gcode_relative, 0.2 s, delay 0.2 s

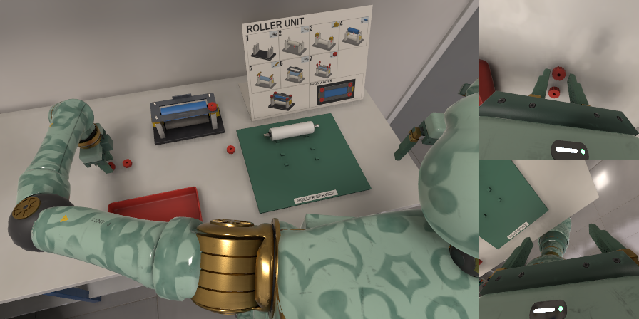R 350 -176 1067, 0 0 -100, -9 -100 0, 110. L 381 644 889, -1 0 -100, 95 30 -1, 35. Base. Camera -5 225 1584, 52 3 -85, 7 -100 0

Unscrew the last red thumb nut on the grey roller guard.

T2 G91 G1 X11.1 Y-19.7 Z13.2 A-0.5 B0.0 C-14.8 S35.1
